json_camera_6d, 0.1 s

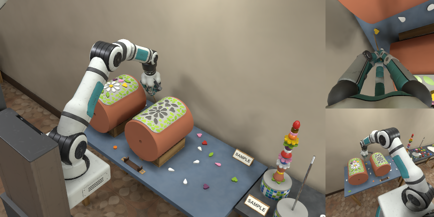R -56 -89 1940, 4 63 77, -90 -32 31, 0, tips 0 -8 147, 8 -3 151, 5 5 150, -3 5 150, -7 -2 147. Base. Camera 1298, 4 -79 -61
{"arm": {"position": [-0.056, -0.089, 1.940], "rotation": [-0.441, 0.706, -0.554, -0.896, -0.320, 0.307], "gripper": 0.000, "thumb": [0.000, -0.008, 0.147], "index": [0.008, -0.003, 0.151], "middle": [0.005, 0.005, 0.150], "ring": [-0.003, 0.005, 0.150], "little": [-0.007, -0.002, 0.147]}, "base": [0.000, 0.000, 0.000]}

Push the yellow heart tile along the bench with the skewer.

{"arm": {"position": [-0.058, -0.088, 1.941], "rotation": [-0.441, 0.706, -0.554, -0.896, -0.320, 0.307], "gripper": 0.005, "thumb": [0.000, 0.005, 0.139], "index": [-0.010, 0.006, 0.139], "middle": [-0.005, -0.014, 0.137], "ring": [0.005, -0.010, 0.141], "little": [0.009, 0.002, 0.136]}, "base": [0.000, 0.000, 0.000]}
